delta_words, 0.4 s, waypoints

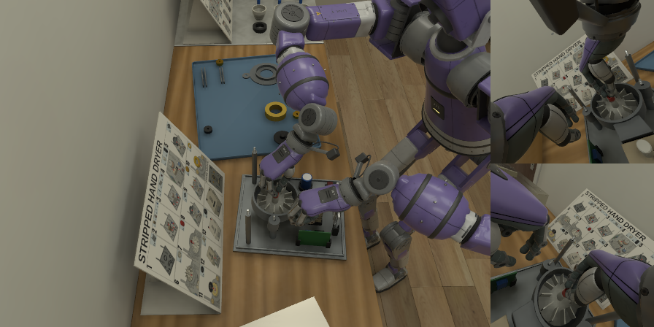R 68 909 651, -1 100 0, -91 -1 -41, 0, tips 15 40 124, 24 55 125, 6 55 125, -10 40 66. L 126 894 552, -26 97 -2, 96 26 11, 12, tips 15 -33 124, 23 -60 125, 6 -60 126, -10 -40 66. Base. Camera 1027, -1 78 63, 100 1 0

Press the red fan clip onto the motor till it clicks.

R down 4 open 2t500498501i500500500m500500500r500500501 L close 1t500500500i500500501m500501499r500500500 B500500500
